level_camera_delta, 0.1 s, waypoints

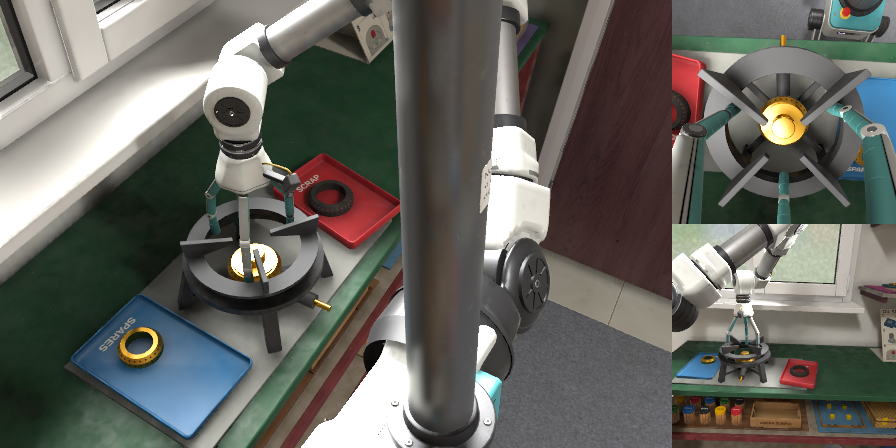R -120 836 743, 0 100 0, -85 0 -52, 131, tips 0 -73 206, 63 37 205, -61 35 206. Base. Camera 966, 2 73 69, 100 -2 0

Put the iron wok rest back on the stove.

R501511502500500500543t500456485i555534471m444535471 B500500500
